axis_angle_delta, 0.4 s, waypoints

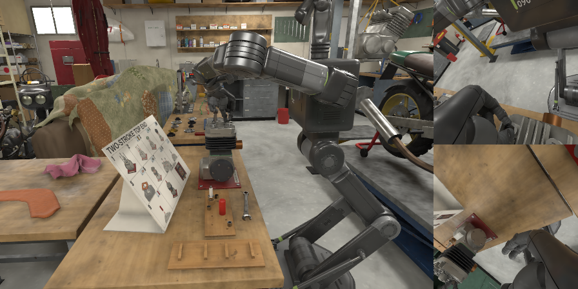R 412 -304 264, -26 97 0, 2 1 -100, 66, tips 15 6 124, 24 87 125, 6 88 126, -10 40 66, -21 39 59. L 353 1 250, 0 0 -100, 65 76 0, 0, tips 15 -40 122, 17 -57 123, 6 -44 66, -10 -40 59, -21 -40 54. Base. Camera 364 1035 499, 3 -94 -33, -100 -3 -2

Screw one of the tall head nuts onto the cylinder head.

right position: 0.0 0.0 0.0; gripper: 6.6; thumb: -0.1 -0.1 0.0; middle: 0.0 0.0 0.0; ring: 0.0 0.0 -0.1; little: 0.0 0.0 0.0
left position: 0.0 -0.3 0.1; rotation: 0.00 0.00 -1.00 20.9; thumb: 0.8 -3.6 -2.2; index: 0.9 3.9 -2.5; middle: 0.0 -0.1 -0.3; ring: 0.0 -0.1 -0.2; little: 0.0 -0.1 -0.2
base: 0.0 0.0 0.0
